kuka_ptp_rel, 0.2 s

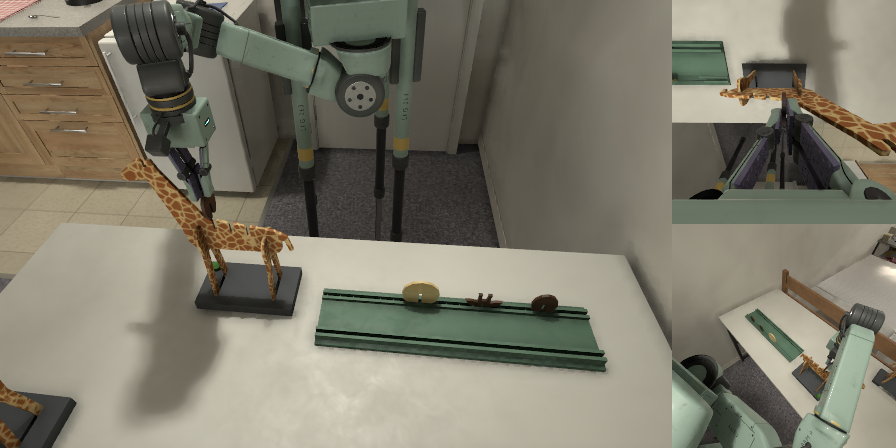R joints 99 112 -70 99 -64 105 21, 548 -322 282, 0 0 -100, -25 -97 0, 5. Torso joints 616. Base. Camera 1120 -151 704, -72 6 -69, 13 99 -5

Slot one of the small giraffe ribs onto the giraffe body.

PTP_REL {A1 0.30, A2 -0.63, A3 -0.56, A4 1.58, A5 -0.92, A6 -1.08, A7 0.67}
GRIP(0.0)
